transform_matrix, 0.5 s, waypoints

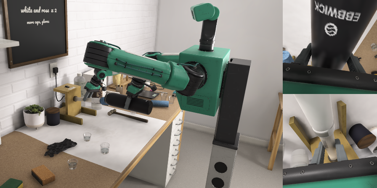R 806 -48 149, 39 20 -90, 3 97 23, 25. L 395 138 262, 27 0 -96, 2 100 1, 76. Base. Camera -154 1353 796, 35 -88 -33, -92 -39 7
right matrix: -0.921 0.028 0.389 0.806 0.115 0.972 0.204 -0.048 -0.372 0.233 -0.898 0.149; gripper: 0.025
left matrix: -0.963 0.023 0.268 0.395 0.023 1.000 -0.001 0.138 -0.268 0.005 -0.963 0.262; gripper: 0.076
base: 0.000 0.000 0.000

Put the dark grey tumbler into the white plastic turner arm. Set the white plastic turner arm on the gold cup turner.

right matrix: -0.876 0.023 0.482 0.807 0.132 0.972 0.193 -0.046 -0.464 0.233 -0.855 0.141; gripper: 0.000
left matrix: -0.963 0.023 0.268 0.395 0.023 1.000 -0.001 0.138 -0.267 0.005 -0.964 0.263; gripper: 0.066
